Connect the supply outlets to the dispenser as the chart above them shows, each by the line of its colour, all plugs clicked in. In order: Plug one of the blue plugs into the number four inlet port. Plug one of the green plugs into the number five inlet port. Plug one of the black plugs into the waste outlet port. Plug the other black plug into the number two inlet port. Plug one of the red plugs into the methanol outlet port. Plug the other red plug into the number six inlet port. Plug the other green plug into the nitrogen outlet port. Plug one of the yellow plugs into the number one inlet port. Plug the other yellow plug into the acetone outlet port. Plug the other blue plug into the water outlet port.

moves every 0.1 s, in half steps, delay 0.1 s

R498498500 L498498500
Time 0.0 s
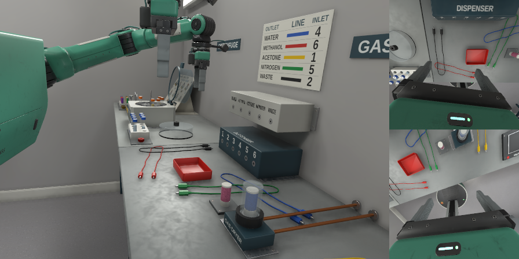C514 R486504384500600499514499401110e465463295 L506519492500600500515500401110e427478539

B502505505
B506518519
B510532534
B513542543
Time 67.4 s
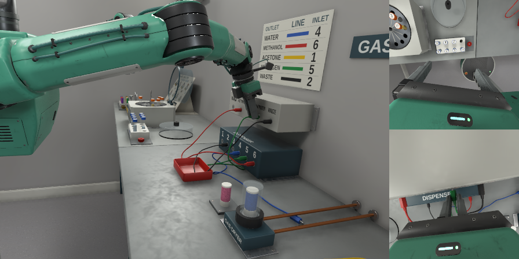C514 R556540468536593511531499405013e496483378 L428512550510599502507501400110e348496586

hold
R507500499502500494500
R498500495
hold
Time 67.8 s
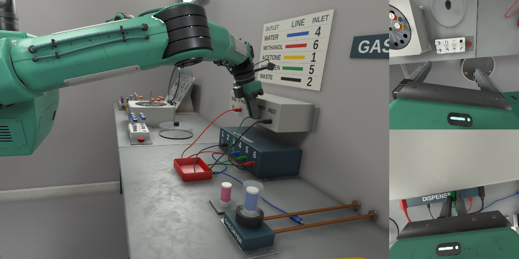C514 R556540469536593511531499405013e496484379 L428512550510599501507501400110e348496586

R497498497
R497498497
hold
hold
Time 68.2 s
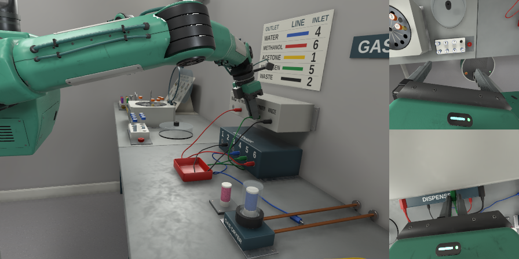C514 R556540469537592512531499405013e496483378 L428512550510599501507501400110e348496586

hold
hold
R495498496
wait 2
R495498496499500502518
hold
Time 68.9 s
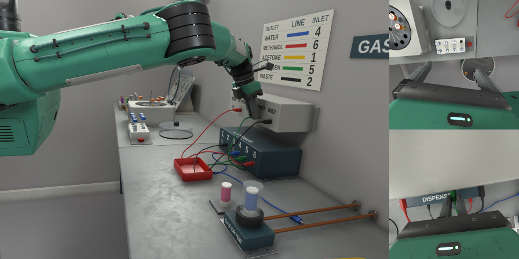C514 R556540469538592512531499405013e496483377 L428512550510599501507501400110e348496586

R495498496500500500500
hold
R490486494500502500500
R474460489500506500500
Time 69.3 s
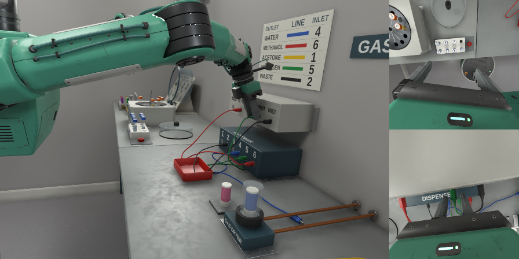C514 R556540468537592512532499405031e496483377 L428512550510599501507501400110e348496586

R454446481501518498500
R434448472501534498500
R425460456501548498500e480446481
R425468436498558499500
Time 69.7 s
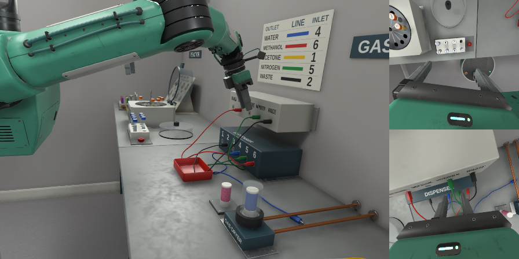C514 R546531465539592506517499402031e494475373 L428512550510599501507501400110e348496586

R438476411498560499500
R459486392500562500500
R477494380500562500500
R488496378498562499500
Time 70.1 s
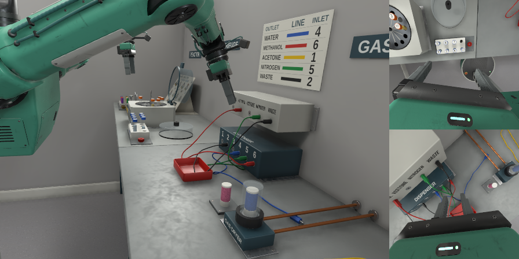C514 R533525447540591488473500404031e490466363 L428512550510599501507501400110e348497586

R492498380496562498500
R492498380498562499500e485494442
R493498378498562499500e482496438
R493498378498562499500e482502438
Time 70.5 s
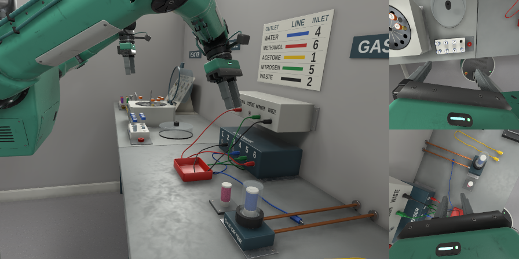C514 R531525421532590470432500427031e486464348 L428512550510599501507501400110e348497586

R492498380498562499500e482506438
R491500381497560501500e482510438
R491498381496560500500e482512440
R490498383496562500500e479514441
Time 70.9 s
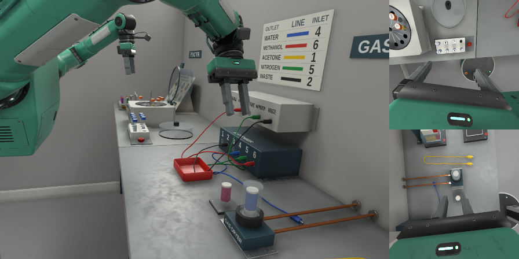C514 R529525394515590458406500466031e482465333 L428512550510599501507501400110e348497586

R490498385498560499500e476516442
R490498385498560499500
R491502386497560501500
R490512390497560501500
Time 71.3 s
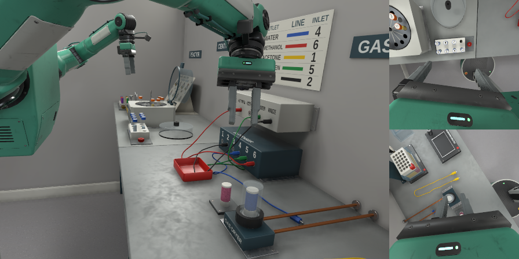C514 R527525369495589454401500512031e476468319 L428512550510599501507501400110e348497586

R490532400496560500500
R491556414497560501500e487534464
R491578438497560501500
R492596466497560501500
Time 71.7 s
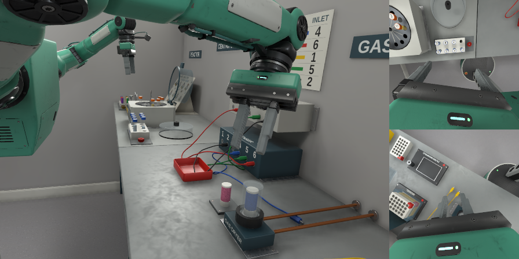C514 R525532347473588460417500556031e470476307 L428512550510599501507501400110e348497586

R494606489497560501500
R496608500499560502500
R496604505499556502500
R496594505499550502500
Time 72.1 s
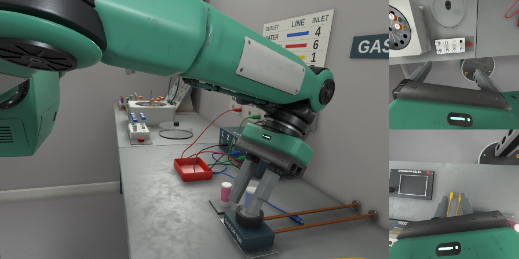C514 R524555342456587475452501588031e473486305 L428512550510599502507501400110e348497586

R496574505500540500500e508542497
R497554503501524498500
R497530501501510498500
R497510501
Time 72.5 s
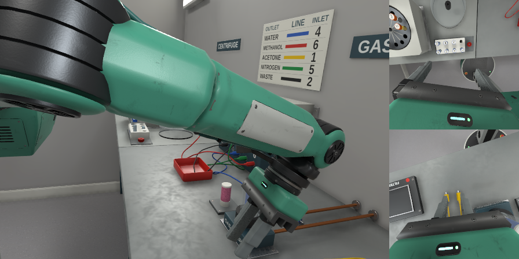C514 R524573343450586489480501598031e475495304 L428512549510599502507501400110e348497586

R497500501500500500500
hold
hold
hold
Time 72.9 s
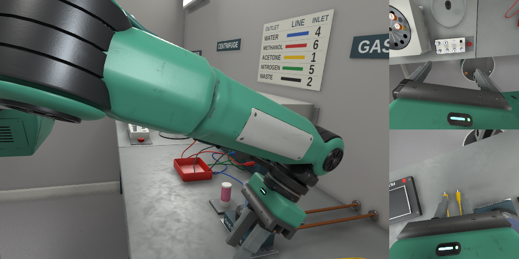C514 R523575343450586490481501598031e475495304 L428512549510599502507501400110e348497586

hold
R499498502
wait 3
R471508501500500500468
R446522504e475524468
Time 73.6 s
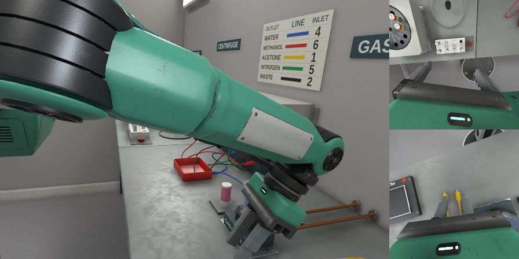C514 R524575344450586490481501598031e475495305 L428512550510599502507501400110e348497586

R445536501
R457542499500502500500
R476530501
R493516501
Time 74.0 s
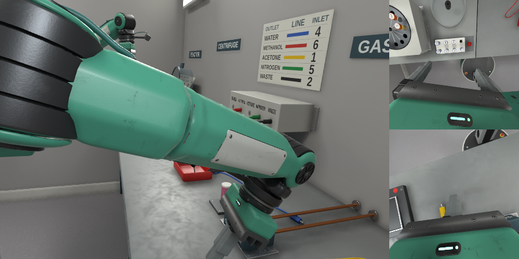C514 R513582344450586490482501598000e470500299 L428511549510599502507501400110e348497586

R498512499
R498512499
hold
hold
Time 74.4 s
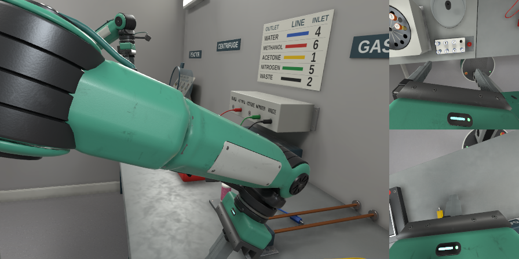C514 R512585344450586490482501598000e471501299 L428512550510599502507501400110e348497586

hold
R498498499500500500532
hold
hold
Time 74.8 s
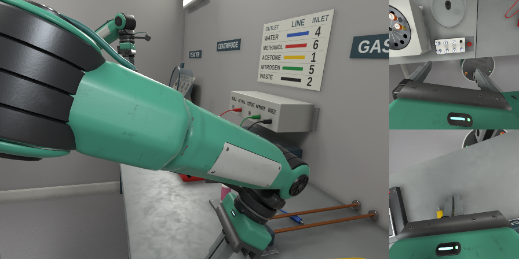C514 R512586344450586490482501598014e471501299 L428512550510599502507501400110e348497586

hold
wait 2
R502500501
R507500503
R520498504
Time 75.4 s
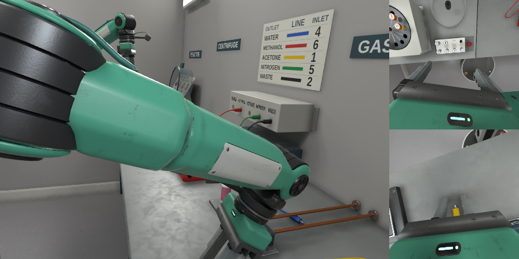C514 R513586344450586490482501598032e471501299 L428512549510599502507501400110e348497586

R534498506
R540498508
R540500508
R530500506
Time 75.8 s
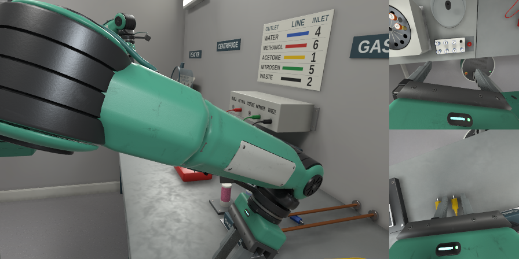C514 R519586346450586490482501598032e475501304 L428512550510599502507501400110e348497586

R512500503501500498500
hold
hold
R499500497500500500468
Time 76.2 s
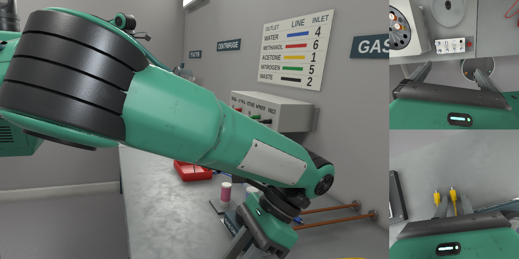C514 R524586347450586490482501598032e478502307 L428512550510599502507501400110e348497586

hold
hold
hold
R492480499
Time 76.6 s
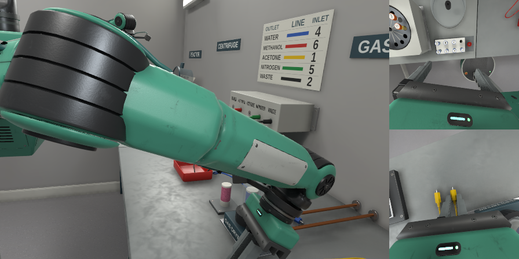C514 R524586346450586490482501598014e478502307 L428512549510599502507501400110e348497586

R486446496
R471416492e469470470
R447402487e452470454
R434402496e453478457
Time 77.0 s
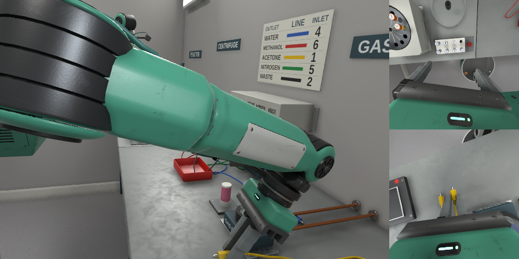C514 R521576346451586490482501598013e474498302 L429512550510599502507501400110e348497586

R430406518e460482466
R434418538499492502500e478482484
R443432548499480502500e496480500
R447442560499466502500e514472519
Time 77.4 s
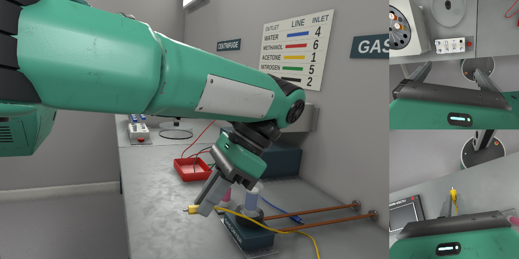C514 R507556349452587489480501598013e464494294 L428512549510599502507501400110e348497586

R449446574499454502500
R453454587499446502500
R457462597501442503500
R461472603502442501500e557454587
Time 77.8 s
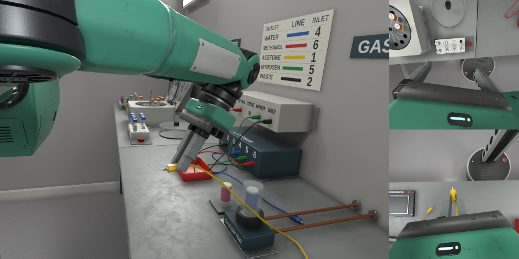C514 R496544365457586473448501586013e470487301 L428512549510599502507501400110e348497586

R466478607502442501500e553440600
R468480608502444501500e546432617
R470482609500444500500e540440621
R470482609500442500500e527436628
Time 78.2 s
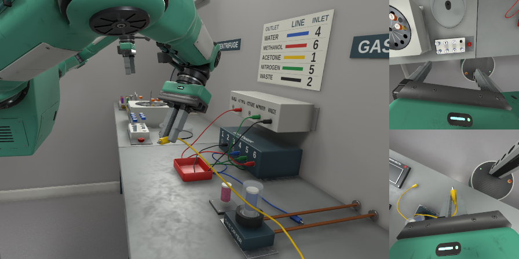C514 R489539389472586457416500554013e481474323 L428512550510599502507501400110e348497586

R470482609502442501500e518444627
R469480611502442501500e511456628
R471482609502444501500e496450624
R473482612503442499500e489460624
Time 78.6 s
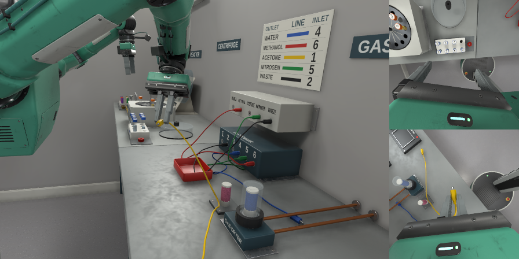C514 R482535414494586449401500512013e486461352 L428512550510599502507501400110e348497586

R471480611503442499500e491480614
R471482611502442501500e476472614
R473482612502442501500e463468610
R471480611500442500500e466484601
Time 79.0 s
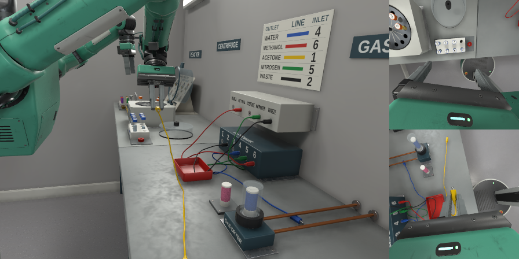C514 R476531440516586452405500467013e482453379 L428512550510599502507501400110e348496586

R472480614503442499500e474500593
R475486615503442499500e476508588
R479494617502442501500e477516586
R493512614502442501500e483528577
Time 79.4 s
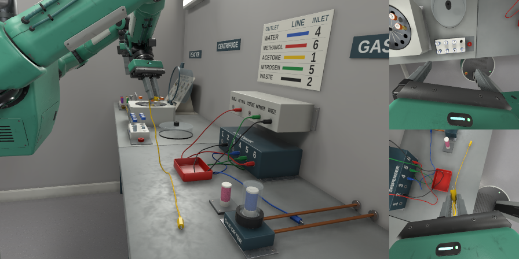C514 R470527466536586464429500429013e475451400 L428512550510599501507501400110e348496586

R515538610503442499500e494542567
R535562593503440499500e514560549
R552578572502442501500e533572525
R564588555502442501500
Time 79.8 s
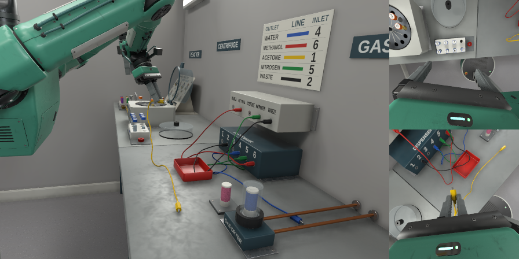C514 R472535490548586483467499405013e474460415 L428512550510599501507501400110e348496586

R567590548503442499500
R565586542503444499500
R563574537503450499500
R567564532503462499500
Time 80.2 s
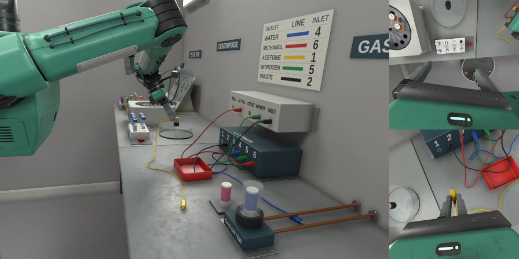C514 R485555503550587505511499401013e481474416 L428512550510599501507501400110e348496586

R575556529502476501500
R588546528500490500500
R604538526
R603530513503500499500
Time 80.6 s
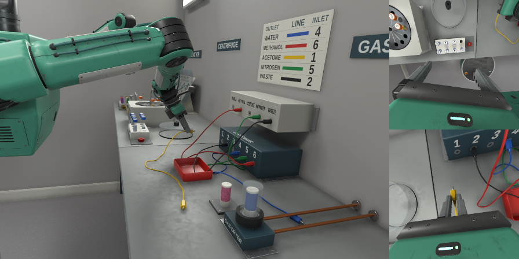C514 R501568511548587515531499405013e485486416 L428512550510599502507501400110e348497586

R593526489
R572522474
R544520477
R521516487
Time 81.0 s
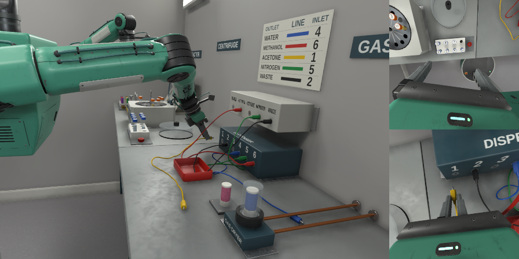C514 R520574511548586516532499405013e488494415 L428512550510599501507501400110e348497586

R508506492
hold
hold
hold
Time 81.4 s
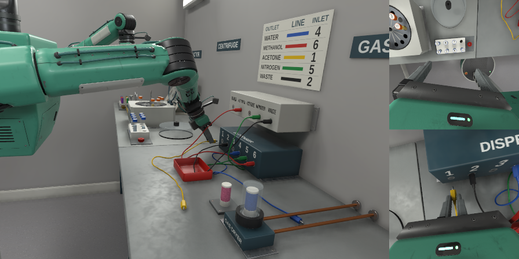C514 R523576510548586515532499405013e488496414 L428512550510599501507501400110e348497586

hold
hold
R500498496
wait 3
R511498505
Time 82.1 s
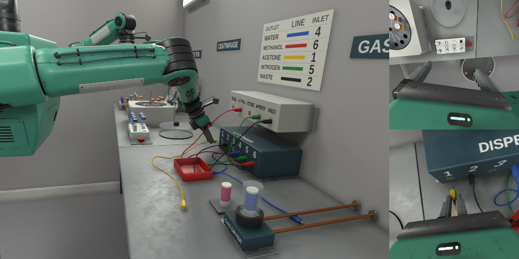C514 R523576510548586515531499405013e489496414 L428512550510599501507501400110e348497586

R524498510
R523498507
R518498503
R518496503
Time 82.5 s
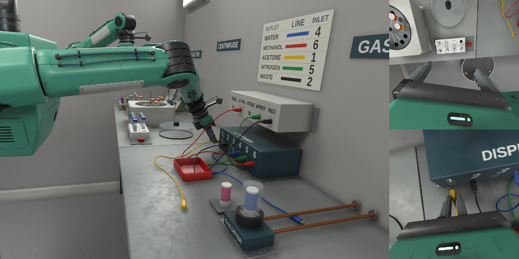C514 R527577511548586515531499405013e488498415 L428512550510599501507501400110e348497586

R518496503
R524498506
R526498506
R522498505
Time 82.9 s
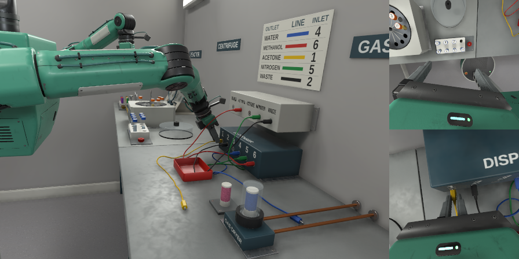C514 R530576512547587515531499405013e487500417 L428512550510599502507501400110e348497586

R516498502
R509498499
R500498496
R498498495
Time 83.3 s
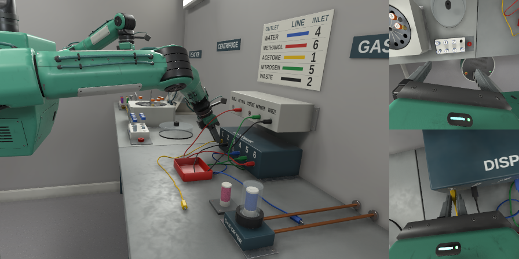C514 R531576512547587514531499405013e487500417 L428512550510599501507501400110e348497586

R497498497
hold
hold
hold
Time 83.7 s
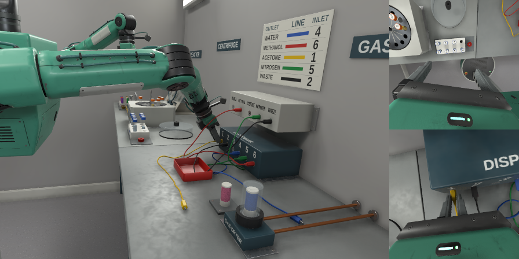C514 R531576512548586515532499405013e488499417 L428512550510599501507501400110e348497586

hold
hold
hold
hold
R497498497500500500518
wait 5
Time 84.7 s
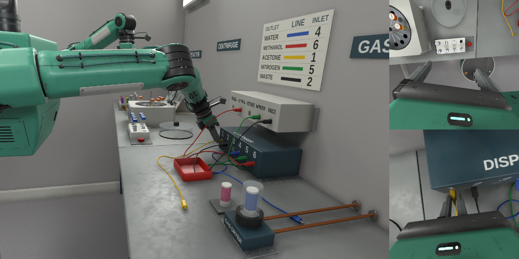C514 R531576512548586516532499405014e488499416 L428512550510599501507501400110e348497586

hold
hold
R489482500
R471456501
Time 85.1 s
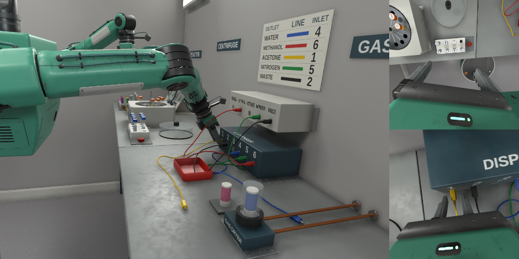C514 R530576512548586515532499405031e488499416 L428512550510599501507501400110e348497586

R448442506
R421446512
R416452498500508500500e484452513
R429452464500524500500
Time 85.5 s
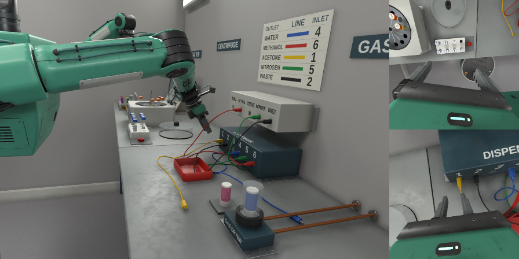C514 R517565514548586515531500405031e486491417 L428512550510599501507501400110e348497586

R448460426499536502500
R467472397499542502500
R480484381500544500500
R490494374500546500500
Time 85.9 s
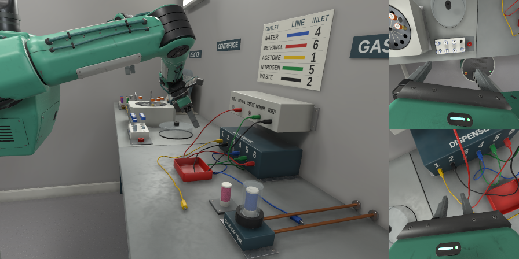C514 R507558497551586502504500400031e486479410 L428512550510599501507501400110e348496586

R494498374499548502500
R494498374497548501500
R495498372497546501500
R494498374499546502500e510482430
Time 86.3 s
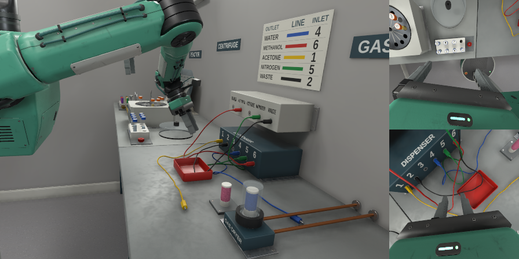C514 R505557470548586484470500405031e489473396 L428512550510599501507501400110e348496586

R492500373500548500500
R492500373498548499500
R492500373499546502500
R492500373499546502500
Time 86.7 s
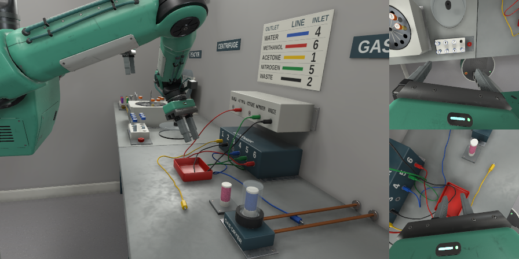C514 R504557443540586469439500421031e491470379 L428512550510599501507501400110e348496586

R492500375500548500500e496494416
R491500377500548500500e492498414
R490510379497546501500e493508413
R490526383499546502500e492518414
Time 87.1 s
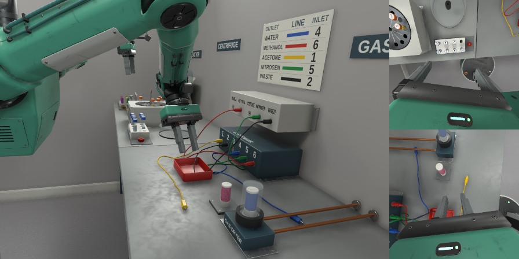C514 R502557416527586457415500447031e491468359 L428512550510599501507501400110e348497586

R491546403500544500500e498528436
R492564436500538500500
R494564467498528499500
R496550488498516499500
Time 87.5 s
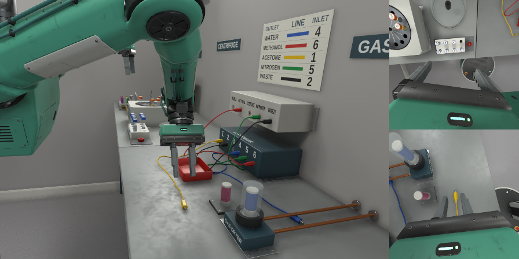C514 R500569399512586451403500475031e490474344 L428512550510599502507501400110e348496586

R497530497500508500500
hold
hold
hold
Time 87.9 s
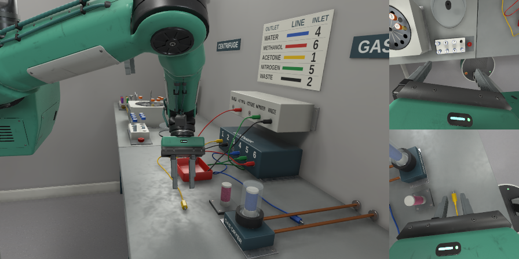C514 R499574398509586450402500481031e492479345 L428512550510599501507501400110e348497586

hold
hold
hold
R501500498
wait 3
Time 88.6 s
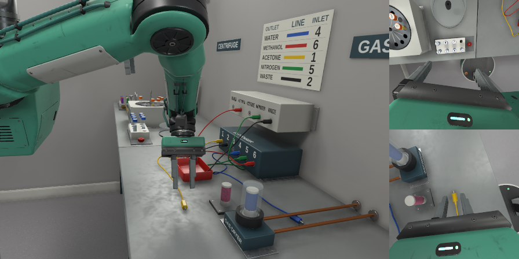C514 R500574398510586450402500481031e492479345 L428512550510599501507501400110e348497586

R498530504e513540501
R500556506e519560506
R499550502
R500528500
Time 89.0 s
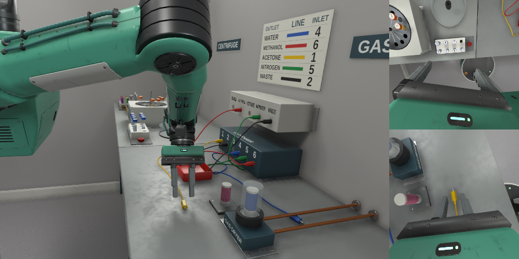C514 R500582399509586450402500481031e494486346 L428512550510599501507501400110e348497586

R499516497
R499512497
R498508499
hold
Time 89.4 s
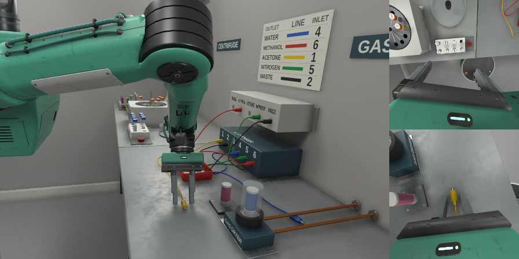C514 R500586399510586450402500481031e495489347 L428512550510599501507501400110e348497586

hold
R498502499501500503468
hold
hold
hold
